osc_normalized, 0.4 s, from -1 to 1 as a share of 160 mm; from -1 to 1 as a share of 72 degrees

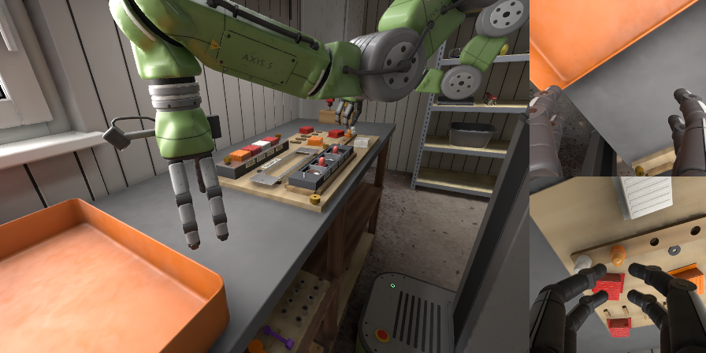R 421 -204 937, 20 -6 -98, 27 96 0, 25, tips 19 -20 147, 18 20 146, -18 19 146, -18 -20 147. L 413 597 967, 0 0 -100, 83 -56 0, 126, tips 18 74 147, 18 -74 147, -18 -74 147, -18 74 147. Base. Camera 144 801 1152, 52 -75 -40, -83 -55 -6

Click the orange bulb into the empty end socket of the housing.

[-0.002, 0.003, -0.071, 0.000, 0.000, 0.000, 0.60, 0.000, 0.000, 0.000, 0.000, 0.000, 0.000, 0.000, 0.000, 0.000, 0.000, 0.000, 0.000, 0.000, 0.000, 0.000, 0.000, 0.000, 0.000, -1.00, 0.000, 0.000, 0.000, 0.000, 0.000, 0.000, 0.000, 0.000, 0.000, 0.000, 0.000, 0.000, 0.000, 0.000, 0.000]
